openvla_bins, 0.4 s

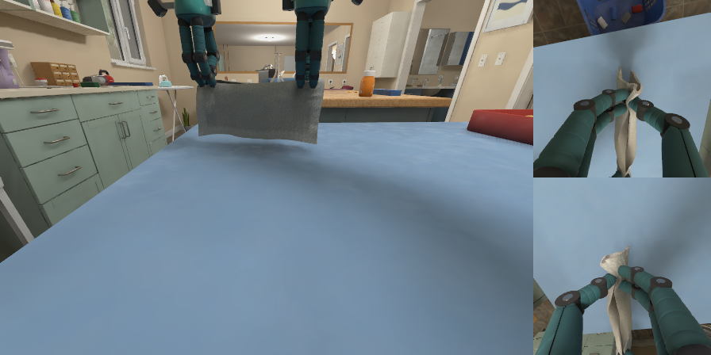R 74 -180 386, 3 86 50, -19 50 -85, 2, tips 0 -17 145, 12 2 146, -12 2 146. L -118 -193 418, 2 87 49, 19 -49 85, 0, tips 0 17 144, 12 1 145, -12 0 145. Base. Head 0 24. Camera 130, 0 -91 -41

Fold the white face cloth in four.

140 134 111 140 164 140 0 128 128 128 128 128 128 128 128 128 148 123 136 140 164 141 0 128 128 128 128 128 128 128 128 128 128 128 128 128 128
